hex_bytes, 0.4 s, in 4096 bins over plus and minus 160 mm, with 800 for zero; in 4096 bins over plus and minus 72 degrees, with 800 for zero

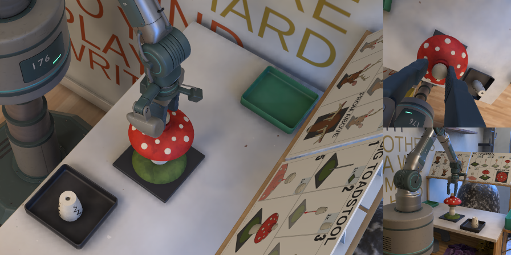R 21 1105 718, 0 100 1, -45 1 -89, 42. Camera 1317, 7 84 54, 100 -8 0

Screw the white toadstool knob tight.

8788067FE7F980348F898
